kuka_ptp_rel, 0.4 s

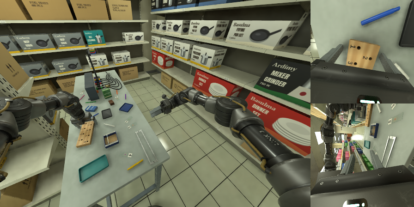R joints 81 10 -100 45 -36 72 -67, 599 24 1027, -41 87 -27, 40 -10 -91, 45. L joints 89 41 -123 55 -53 12 129, 638 518 867, 17 6 -98, 31 -95 0, 110. Torso joints 779. Base. Camera 136 1 1486, 78 1 -63, 1 -100 0

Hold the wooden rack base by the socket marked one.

R: PTP_REL {A1 0.00, A2 0.02, A3 0.02, A4 0.05, A5 -0.01, A6 -0.04, A7 0.00}
L: PTP_REL {A1 -0.09, A2 -0.09, A3 0.01, A4 -0.25, A5 0.04, A6 0.12, A7 -0.08}
L: GRIP(61.5)
